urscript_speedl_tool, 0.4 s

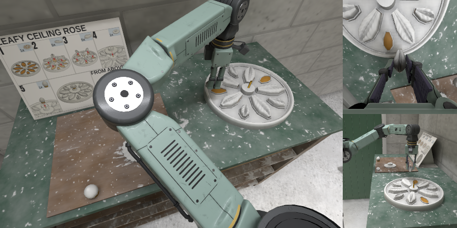R 143 436 471, 0 100 -1, 0 -1 -100, 29. Base. Camera 553, -2 80 59, 100 2 0

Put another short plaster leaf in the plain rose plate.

speedl(in_tool([0.084, -0.084, 0.105, 0.00, 0.00, 0.05]), a=5)
rq_move(255)
set_base([0.000, 0.000, 0.000])
